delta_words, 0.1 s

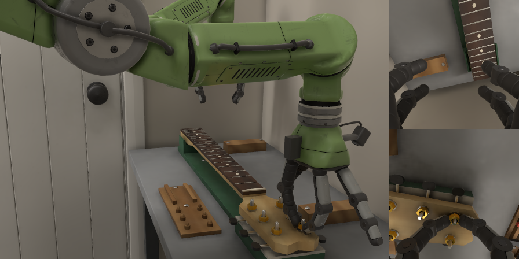R 174 299 635, 0 100 0, 42 0 -91, 126, tips 18 -104 128, 18 103 128, -18 12 145, -18 -13 144. L 62 207 1162, 0 100 0, -100 0 3, 66, tips 19 41 146, 18 -41 146, -18 -41 146, -18 41 146. Base. Camera 1222, 0 24 97, 100 0 0

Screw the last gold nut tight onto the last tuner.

R right 1 down 2 near 2 cw 6t500500500i500500501m500495498r500507497 L right 0 open 1t500500500i500499500m500499500r500501500 B500500500
